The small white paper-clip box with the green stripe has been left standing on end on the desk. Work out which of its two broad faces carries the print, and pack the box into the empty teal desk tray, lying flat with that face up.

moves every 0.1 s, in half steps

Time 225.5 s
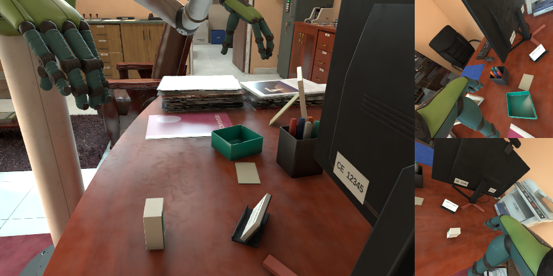C525 R459530349500600500585500447096t515488623i521606624m504606625r487607622l472604602e365526363 L528533451501600500416501554096t515512623i521394624m504394625r487393622l472396602e484520539

hold
Rm500498500
Ri498500500m500481499r500489501l500498501
Ri496500500m500456485r500458494l502476507
Ri495500500m502446462r502437467l506446496
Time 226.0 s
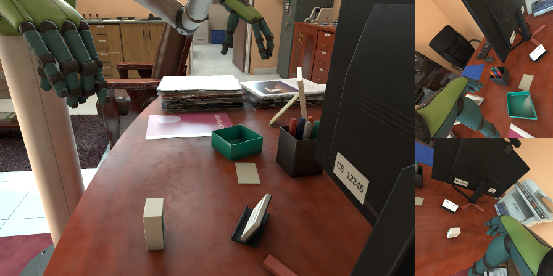C525 R459530349500600500585500447085t515488623i518605624m504570616r487574619l473587608e365526363 L528533451501600500416501554096t515512623i521394624m504394625r487393622l472396602e484520539

Rm502461457r503451448l507440468
Ri498500500m502484471l505464455
Rl501491466
Rm500499494l500501485
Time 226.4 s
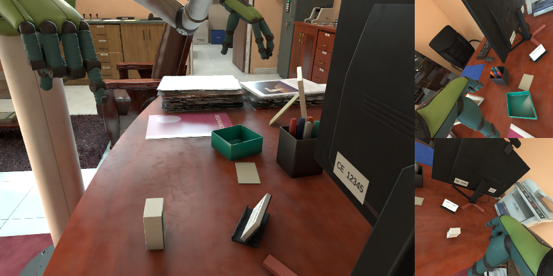C525 R459530349500600500585500447072t515488623i515605624m506543579r490539571l479538563e365526363 L528533451501600500416501554096t515512623i521394624m504394625r487393622l472396602e484520539

Ri500499500m500500495r500501495l500501494
R503506500502504499500t500506501i500494501
R506516501504510495500t500511501i500489501
R508528501506516491500t500512501
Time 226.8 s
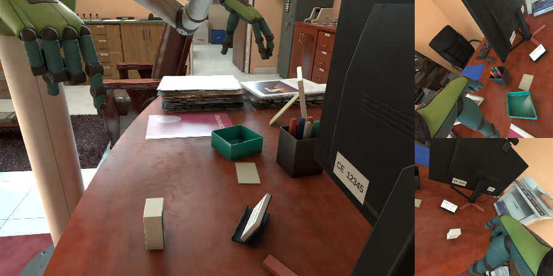C525 R460532349503600502582499442058t515496624i515596625m506544574r490540566l479539560e365528364 L528533451501600500416501554096t515512623i521394624m504394625r487393622l472396602e484520539

R513540501506522488500t500506500i500493500
R516546501508528487500t500505500i500496500
R516550501508530484500t500508501i500490501m500500499r500500499l500500499
R516552501510530483500t500502500i500499500m501500500r499500500l501500500
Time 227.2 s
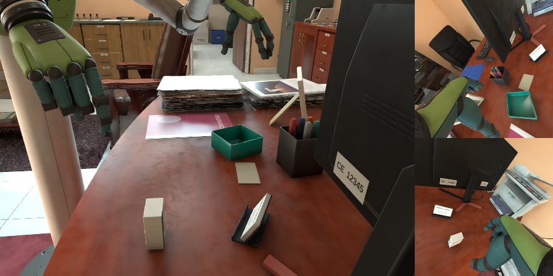C525 R463541349513599506570495429048t515504625i515589625m506544574r490540566l479539559e364534370 L528533451501600500416501554096t515512623i521394624m504394625r487393622l472396602e484520539

R517554503510530483500m500500501r499500500
R518552504508530484500m500500501r500500501l500500501
R517552503508532484500
R516552501508530484500
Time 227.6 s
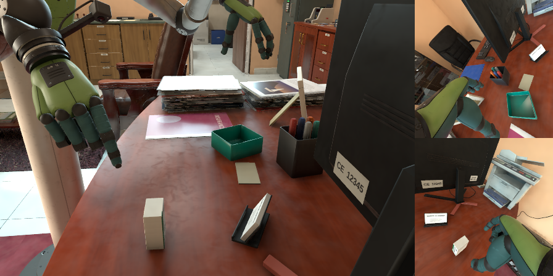C525 R468554350528595509548494412049t515503624i515591625m506544575r490540567l478539560e364542380 L528533451501600500416501554096t515512623i521394624m504394625r487393622l472396602e484520539

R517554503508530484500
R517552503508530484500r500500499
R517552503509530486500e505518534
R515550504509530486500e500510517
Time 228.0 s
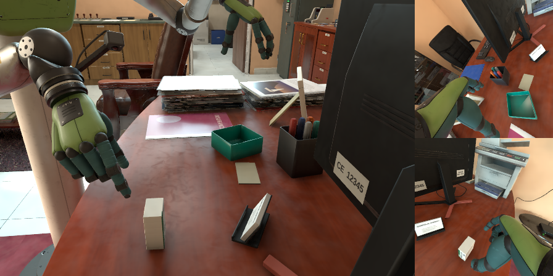C525 R472564351540591508529496404049t515503624i515591625m506544575r490540566l478539560e365547389 L528533451501600500416501554096t515512623i521394624m504394625r487393622l472396602e484520539

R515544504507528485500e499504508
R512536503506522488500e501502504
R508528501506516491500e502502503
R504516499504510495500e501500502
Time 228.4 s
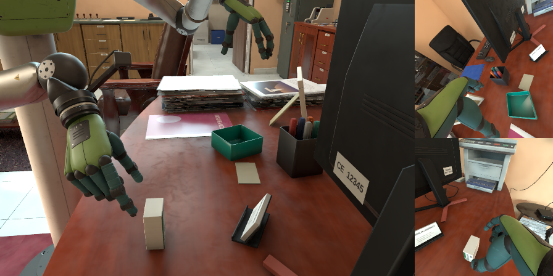C525 R475572351550587505511500401049t515503624i515591625m506544575r490540566l478539560e365548390 L528533451501600500416501554096t515512623i521394624m504394625r487393622l472396602e484520539

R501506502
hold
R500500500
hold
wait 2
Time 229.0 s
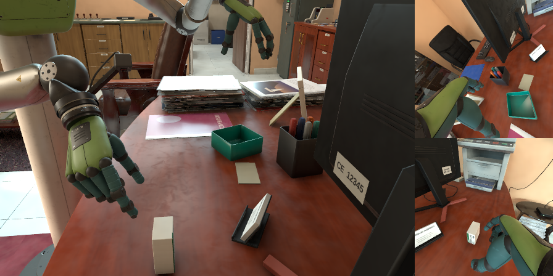C525 R475573351550587505510500401049t515503624i515591625m506544575r490540566l478539560e365548390 L528533451501600500416501554096t515512623i521394624m504394625r487393622l472396602e484520539

hold
hold
R505500486
R513500473
R519500461
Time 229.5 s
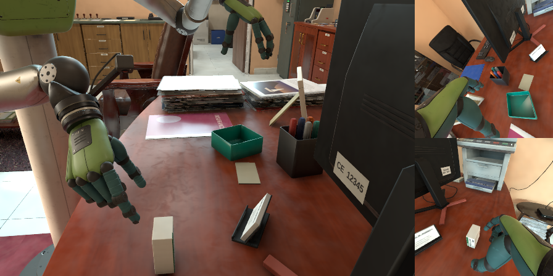C525 R477573347550587505510500401049t515503624i515591625m506544575r490540566l478539560e367547389 L528533451501600500416501554096t515512623i521394624m504394625r487393622l472396602e484520539

R520500456
R517498463e516480474
R511498475500498500500e508482474
R504498485e502490486
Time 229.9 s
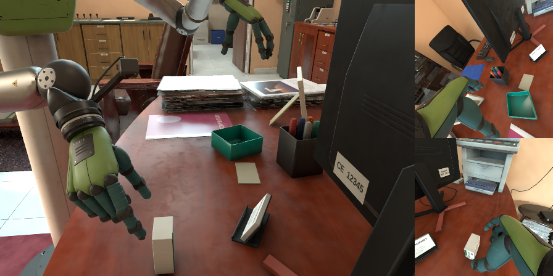C525 R480573340550587506511500401049t515503624i515591625m506544575r490540566l478539560e371543384 L528533451501600500416501554096t515512623i521394624m504394625r487393622l472396602e484520539

R502500496e499498496
hold
R500500500
hold
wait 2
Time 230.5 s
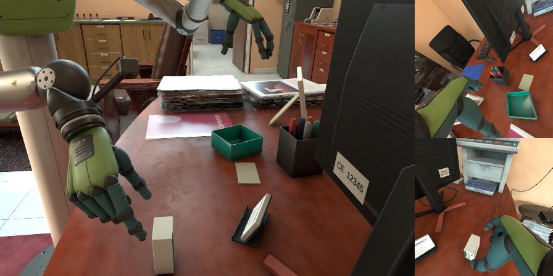C525 R480572340550587506511500401049t515503624i515591625m506544575r490540566l478539560e371542383 L528533451501600500416501554096t515512623i521394624m504394625r487393622l472396602e484520539

hold
R506514501
R514526502
R518530501500502500500
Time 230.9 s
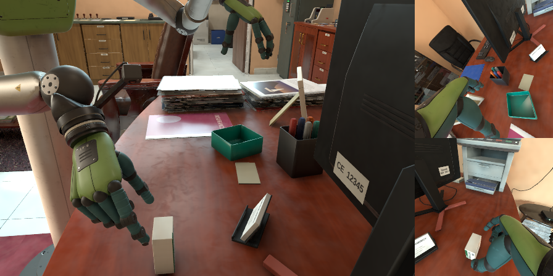C525 R482575340550587506511500401049t515503624i515591625m506544575r490540566l478539560e372542384 L528533451501600500416501554096t515512623i521394624m504394625r487393622l472396602e484520539

R518534501
R517530503
R514522502
R507512500
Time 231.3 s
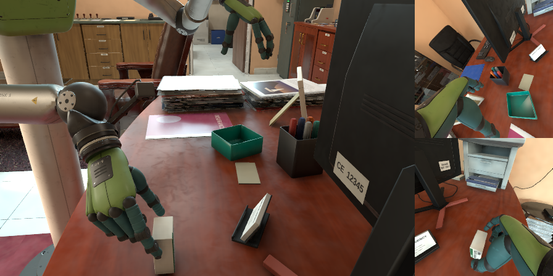C525 R485582340550587506511500401049t515503624i515591625m506544575r490540566l478539560e376542386 L528533451501600500416501554096t515512623i521394624m504394625r487393622l472396602e484520539

hold
hold
hold
Rt500503500i500495500
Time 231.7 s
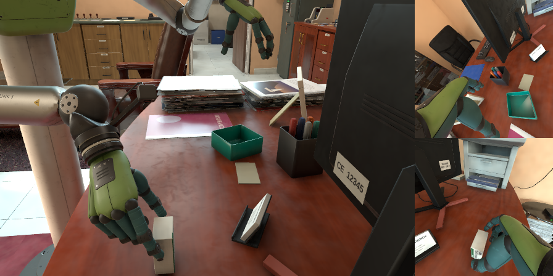C525 R486582340550587505511500401049t515503624i515591625m506544575r490540566l478539560e376542387 L528533451501600500416501554096t515512623i521394624m504394625r487393622l472396602e484520539

Rt500509500i500490500
Rt500512500i500486500
Rt500511500i500487500
Rt500510500i500490500
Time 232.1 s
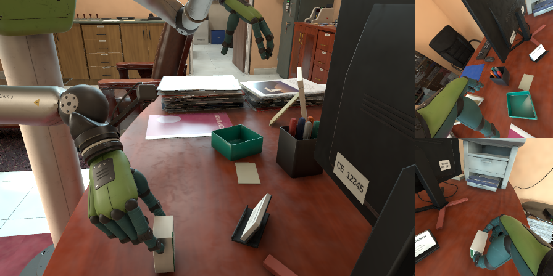C525 R486582340550587505510500401031t515514624i515577625m506544575r490540566l478539560e376542387 L528533451501600500416501554096t515512623i521394624m504394625r487393622l472396602e484520539

Rt500498500i499500500
Rt500506499i500492499m500500498r500500499l500500499
Rt501516498i502484497m500500497r500500497l501500497
Rt501523496i503478495m500500497
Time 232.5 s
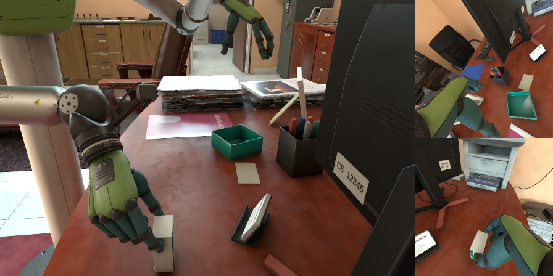C525 R486582340550587505510500401030t515515624i515575625m506544573r490540565l479539559e376542387 L528533451501600500416501554096t515512623i521394624m504394625r487393622l472396602e484520539

Rm500500497r500500497l501501497
Rt502524495i503476494m500500497r500500497
Rm500500497r500500497l500500498
Rm500500497r500500497l500500498
Rm500500497l500500498
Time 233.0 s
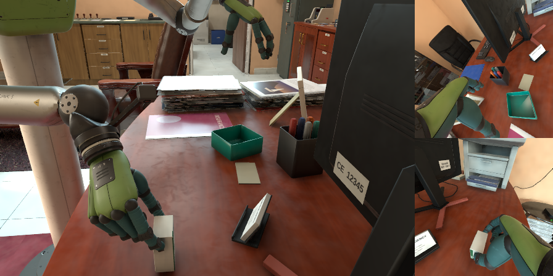C525 R486582340550587505510500401028t515516624i516574625m506544567r490540560l479540554e376542387 L528533451501600500416501554096t515512623i521394624m504394625r487393622l472396602e484520539

Rm500500497r500501497l500501498 Li499500500m500507500r500502500
Li497500500m500533494r500520501l501508504
Rm500500497l500501498 Li495500500m501555473r501551487l503537506
Lm502549457r502561457l507561486
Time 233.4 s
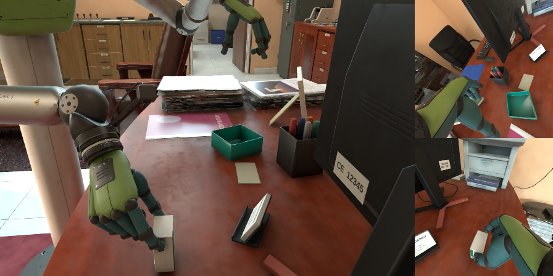C525 R486582340550587505510500401028t515516624i516574625m506544564r490541557l478541552e376542387 L528533451501600500416501554078t515512623i517395624m505442608r488435615l474423609e484520539

Rm500501498r500501499 Li497500500m502525462r502539448l506551460
Lm501507480r502513465l504524457
Lm500502493r501501489l500504474
Rr499502499l500501499 Lm500501495r500500498l500499490
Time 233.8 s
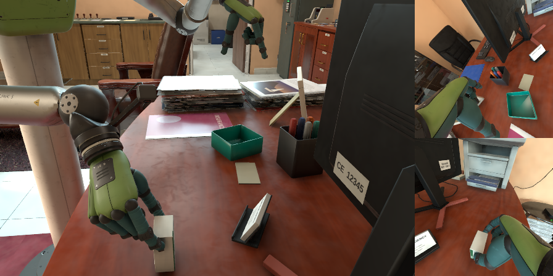C525 R486582340550587505510500401029t515516624i516574625m506545563r490542556l478541551e376542387 L528533451501600500416501554072t515512623i515395624m506457578r490460570l479462563e484520539

R500496500 L499500498t500498501i500507502m500500496r500500496l500499495
R500478500 L499504491497502502500t500492501i500512501
R502460506500498497500 L497510480492504506500t500488501i500513501r500500497
R510454525503492488500e483500487 L495518466490506510500t500487501i500504500
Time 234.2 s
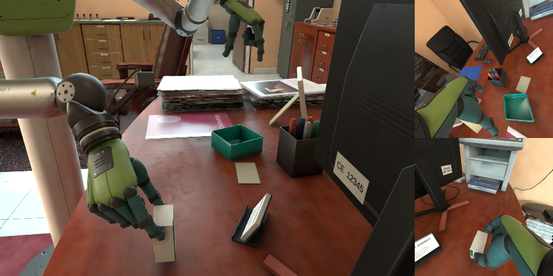C525 R486576342551586506512500401029t515516624i516574625m506545563r490543556l478542551e376542386 L528535448498600496417500555056t515504624i515408625m506456574r490460566l479461559e484521538

R519462546509486479500e473500480 L494522458487508512500t500495501i500501500
R524474557510482473500e470506490 L493526450483510515500t500497501i500509501m500500499r500500499l500500499
R526486563512480472500 L491528447482510516500t500507498i500501500m501500500r500499500l501500500
R527492564513478471500 L490530443480510517500t500502499i500499500m500500501
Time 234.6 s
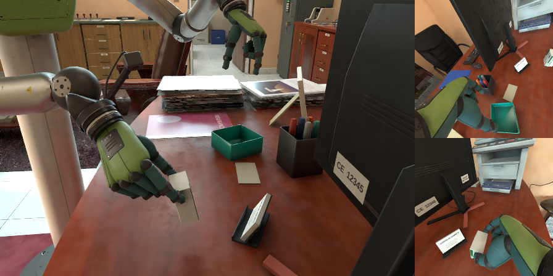C525 R491571353564575519524504403029t515516624i516574625m506545563r490543556l478542551e370543385 L526540438487598486421498561051t515500626i515413626m506456574r490460566l479461559e482526532

R526492563512478469500 L492530441480510517500t500497498i500497499m500500501r500500501l500500501
R526492563512480469500 L492530441480510517500t500494501i501509500m500500499r500500499l500500499
R529492563512480469500 L492530441480510517500t500481501i501523499m500500497r500500497l500500497
R529492563513480471500 L492530441480510517500t500499500i500497500m500500499r499500500l500501500
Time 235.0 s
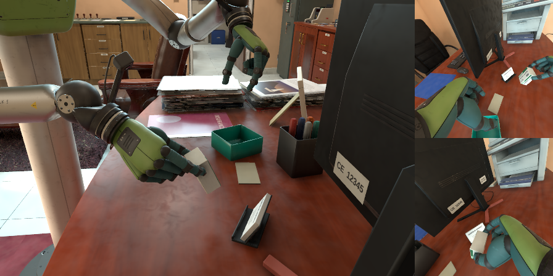C525 R498568370575554538542506409029t515516624i516574625m506545563r490543556l478542551e367546388 L523547423471591472427497568034t515489626i516425626m506456573r490460564l479461558e480531524

R529492563513478471500e498498494 L492530441480510517500m500500501r500500501l500500501
R529492563512478469500e502492486 L491530444482510516500l500500502
R528492562512480469500e509486481 L491530444482510516500t500503499
R526492560512482472500 L493526450483508515500
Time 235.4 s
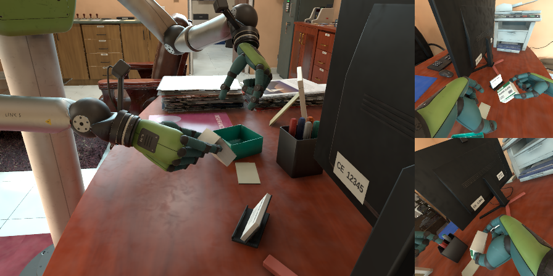C525 R505565385578531554557503418029t515516624i516574625m506545563r490543556l478542551e368545387 L521553410457582463433498574049t515496625i515410626m506456574r490460566l478461560e478534514

R526494556511482475500 L495522459485508511500
R521496542510486480500 L496516471489506508500
R513496525507492485500 L496512478492502506500
R507498512502496493500 L498504487
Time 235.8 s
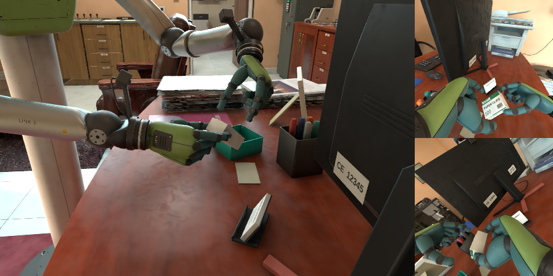C525 R508564393576518563564500423029t515516624i516574625m506545563r490543556l478542551e373540383 L520557403451577458436500576049t515497624i515410626m506456574r490460566l478461560e476535508

L500500497500500500500
L500500500
R498500501
hold
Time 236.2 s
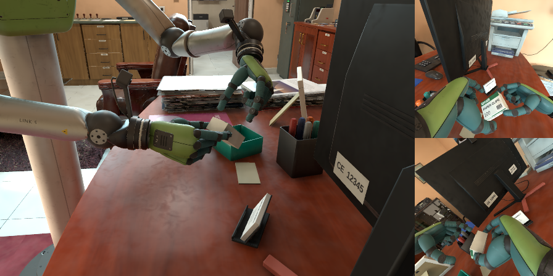C525 R508564394576518563564500423029t515516624i516574625m506545563r490543556l478542551e374540382 L520557403451577459436500577049t515497624i515410626m506456574r490460566l478461560e476535507

hold
hold
hold
hold
L495512494498502501500
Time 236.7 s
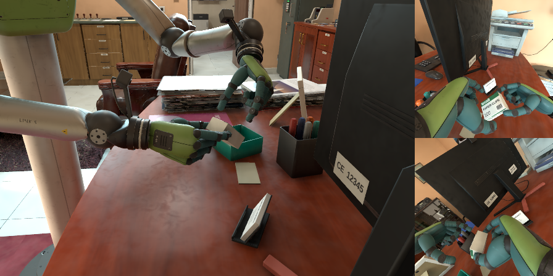C525 R508564394576518563564500423029t515516624i516574625m506545563r490543556l478542551e374540382 L520557403451577459436500576049t515497624i515410626m506456574r490460566l478461560e476535507

L491524487496502501500
L487530482496500501500
L485530483496500501500
L484526485
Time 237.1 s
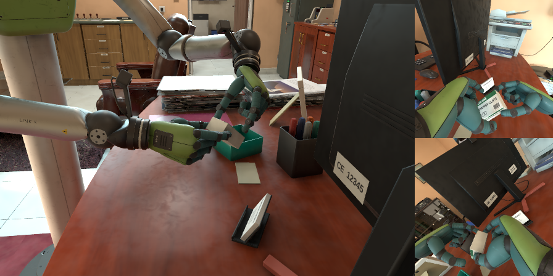C525 R508564393576518563564500423029t515516624i516574625m506545563r490543556l478542551e374540382 L517562400450575457436502577049t515497624i515410626m506456574r490460566l478461560e473537505

L486520488
Rt503524495 L492510493
hold
hold
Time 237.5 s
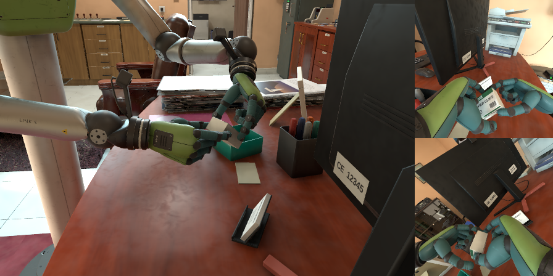C525 R508564394576518563564500423029t516516624i516574625m506545563r490543556l478542551e374540382 L516565398450575457436502577049t515497624i515410626m506456574r490460566l478461560e472538504

Lt500497500i500502500
Lt500491500i500508500
Lt500488500i500511500
Lt500489500i500511500
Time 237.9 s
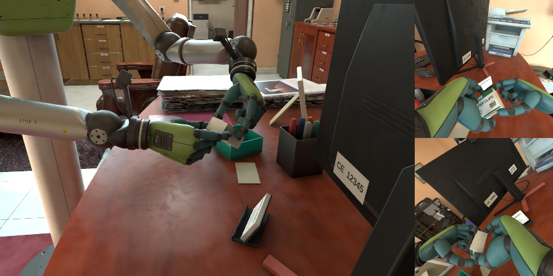C525 R508564394576518563564500423029t516516624i516574625m506545563r490543556l478542551e374540382 L516565398450575457436502577037t515489624i515417626m506456574r490460566l478461560e472538504

Lt500490500i500512500
Lt500491500i500501500
Lt500498499i500505499l500500499
Lt501490498i502515497m500500497r500500497l501500497
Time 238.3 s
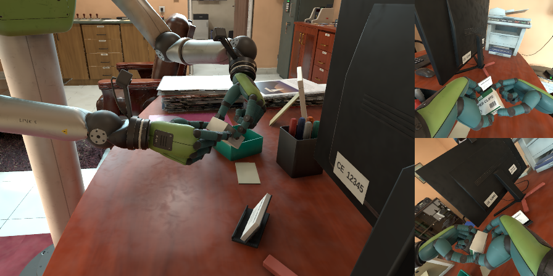C525 R508564393576518563564500423029t516516624i516574625m506545563r490543556l478542551e374540382 L516565398450575457436502577029t515482625i515421626m506456574r490460566l478461559e472538504

Lt501482496i502524495
Lt501481496m500500497r500500497l501499497
Lt501477495i502524494m500500497r500500497l501500498
Lm500500497r500500497l500500498
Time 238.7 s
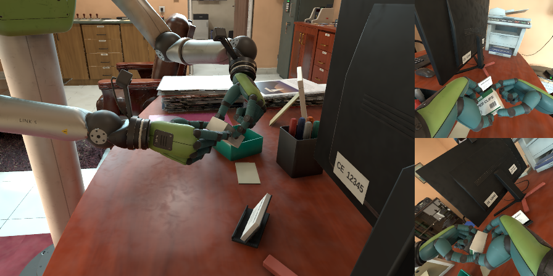C525 R508564394576518563564500423029t516516624i516574625m506545563r490543556l478542551e374540382 L516565398450575457436502577027t515482624i515424625m506456570r490460562l479460556e472538504

Lm500500497r500500497l500500498
Lm500500497r500500497l500500498
hold
Rt502518497i501482496 Lm500500497r500499498l500499498
Rt500506499i500494499
Rt500499500i500501500
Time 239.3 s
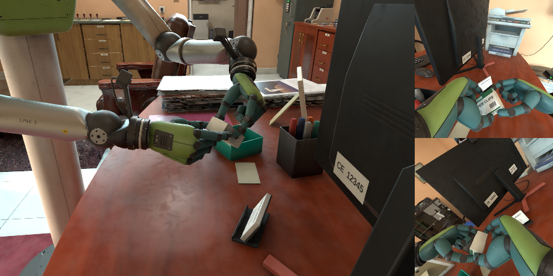C525 R508564394576518563564500423030t516515624i515575625m506545563r490543556l478542551e374540382 L516565398450575457436502577027t515482624i514424625m506456564r491459557l479460552e472538504

Rt500499500i501501500 Lm500499498r499499499l500499499
Rt501499500i501502500
Rt500499500i500502500
Rt500496500i500506500m500500502r500499501l500499501 Li504524495r500499499
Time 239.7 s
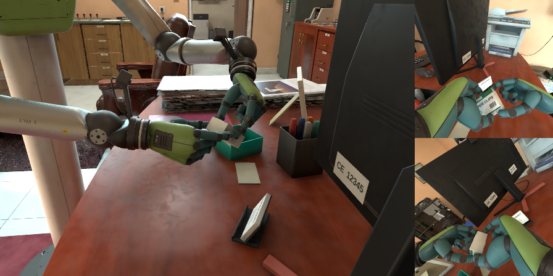C525 R508564393576518563564500423033t516513624i516577625m506545563r490543556l478542551e374540382 L516565398450575457436502577028t515482624i514424625m506455563r490458557l478459551e472538504

Rt500492500i500509500m500499506r500499502l501497503
Rt499495500i499507500m500498507r500498506l500499504
Ri499504500m500499507r500499504l501498504
R499500498m500500505l501499505 L501498502
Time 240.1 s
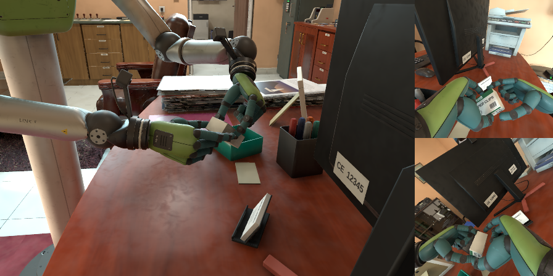C525 R508564393576518563564500423043t515507624i515586625m506543571r490541561l478539555e374540382 L516565398450575457436502577028t515482624i515424625m506455563r490458556l478459551e472538504

R492498493t500501500m500501504r500498503l501499504 L508494511503498498500
R482496486r500498503 L514490522508494497500
R470494475r500499503l500500502 L513496535514486492500
R459490468 L510506545521482487500
